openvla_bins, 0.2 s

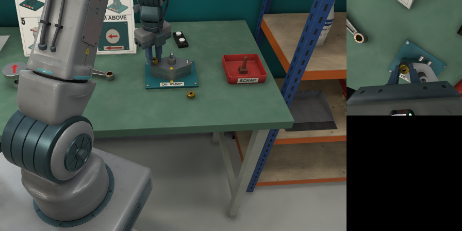R -63 -186 940, -1 68 73, 76 -47 44, 25. Base. Camera 625, 0 -69 -73

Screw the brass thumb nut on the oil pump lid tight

128 128 128 129 186 190 0 128 128 128
